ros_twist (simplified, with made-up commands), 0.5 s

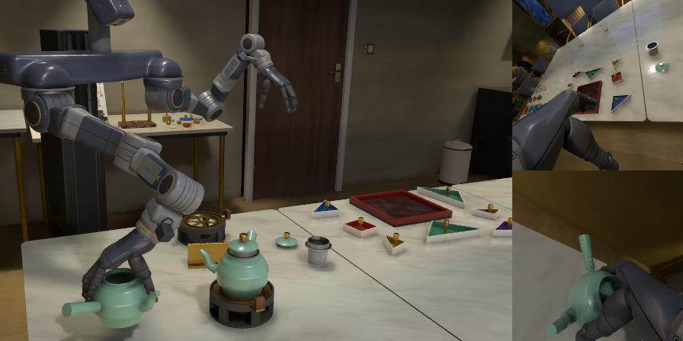R 566 -415 92, 0 0 -100, -73 -68 0, 96, tips 17 -13 123, 22 108 123, 4 108 125, -13 106 121, -28 101 104. L 334 489 334, 0 0 -100, -100 0 0, 96, tips 15 12 123, 21 -106 124, 4 -106 125, -13 -107 122, -28 -104 102. Base. Camera 1258 -1009 606, -53 80 -27, 83 56 3

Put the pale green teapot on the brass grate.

right_twist: {linear: {x: -0.166, y: 0.020, z: 0.165}, angular: {x: 0.00, y: 0.00, z: 0.00}}
right_gripper: {position: 0.090}
right_thumb: {thumb_x: 0.000, thumb_y: 0.000, thumb_z: 0.000}
right_index: {index_x: 0.000, index_y: 0.000, index_z: 0.000}
right_middle: {middle_x: 0.000, middle_y: 0.000, middle_z: 0.000}
right_ring: {ring_x: 0.000, ring_y: 0.000, ring_z: 0.000}
right_little: {little_x: 0.000, little_y: 0.000, little_z: 0.000}
left_twist: {linear: {x: -0.001, y: 0.001, z: 0.000}, angular: {x: 0.00, y: 0.00, z: 0.00}}
left_gripper: {position: 0.096}
left_thumb: {thumb_x: 0.000, thumb_y: 0.000, thumb_z: 0.000}
left_index: {index_x: 0.000, index_y: 0.000, index_z: 0.000}
left_middle: {middle_x: 0.000, middle_y: 0.000, middle_z: 0.000}
left_ring: {ring_x: 0.000, ring_y: 0.000, ring_z: 0.000}
left_little: {little_x: 0.000, little_y: 0.000, little_z: 0.000}
cmd_vel: {linear: {x: 0.000, y: 0.000}, angular: {z: 0.000}}
